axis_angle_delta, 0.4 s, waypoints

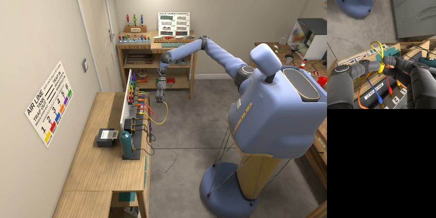R 660 -322 959, 5 56 -83, 30 78 54, 4, tips 0 -14 158, 15 11 159, -15 13 160. Base. Camera 657 935 2076, -1 -73 -69, -100 1 0

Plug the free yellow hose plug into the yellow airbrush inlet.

position: 3.3 -1.0 7.3; rotation: -0.79 -0.12 0.60 28.1; gripper: 0.0; thumb: 0.0 1.6 -1.0; index: 0.0 -1.3 -0.7; middle: 0.0 -1.6 -0.9
base: 0.0 0.0 0.0
